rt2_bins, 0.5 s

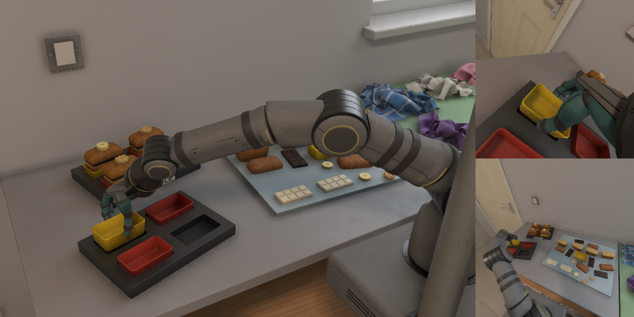R 428 524 61, -5 16 -99, 95 30 0, 52, tips 13 6 104, 17 71 105, 3 71 106. Base. Camera -397 692 693, 76 -41 -51, -47 -88 1

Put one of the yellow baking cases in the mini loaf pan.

0 128 128 117 128 128 128 84 128 123 128 128 132 128 128 131 128 128 128 128
